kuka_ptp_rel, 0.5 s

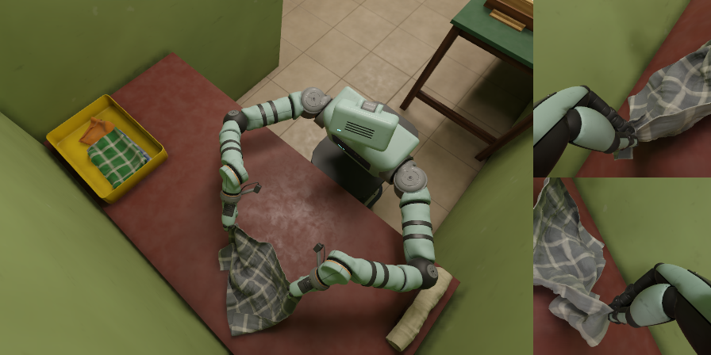R joints 101 52 -46 86 96 -88 48, 692 -89 152, 10 6 -99, 84 53 12, 0, tips 11 36 105, 18 40 105, 5 36 105. L joints 98 67 -47 94 96 -89 61, 686 196 152, 11 -3 -99, -96 26 -12, 0, tips 12 -31 106, 15 -43 105, 3 -41 105. Torso joints 74. Base. Camera 806 182 1178, -29 -28 -91, -72 69 1

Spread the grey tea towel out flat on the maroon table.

R: PTP_REL {A1 0.39, A2 6.63, A3 2.44, A4 7.36, A5 -0.71, A6 -0.36, A7 6.63}
L: PTP_REL {A1 0.08, A2 5.59, A3 3.71, A4 6.23, A5 1.00, A6 1.54, A7 0.34}
